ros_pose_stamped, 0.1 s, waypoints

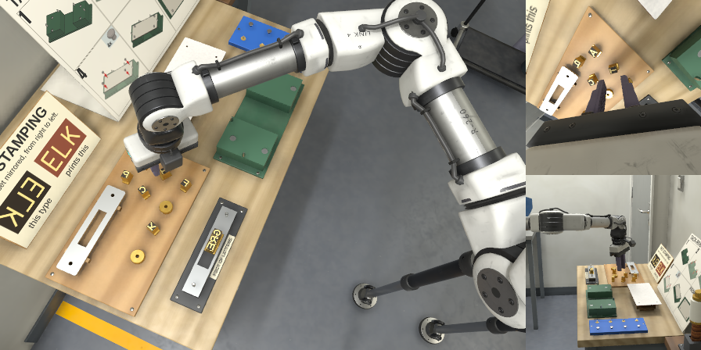R 799 -12 81, 9 0 -100, -57 -82 -5, 27. Base. Camera 566 232 771, 8 -41 -91, -91 -40 10
pose: {position: {x: 0.7992, y: -0.0121, z: 0.0808}, orientation: {x: -0.953, y: 0.300, z: -0.045, w: 0.015}}
gripper: {position: 0.0271}
base: {forward: 0.0000, left: 0.0000, turn_left: 0.000}

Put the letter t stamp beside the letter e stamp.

pose: {position: {x: 0.8058, y: -0.0159, z: 0.0576}, orientation: {x: -0.964, y: 0.267, z: -0.005, w: 0.004}}
base: {forward: 0.0004, left: 0.0002, turn_left: 0.000}
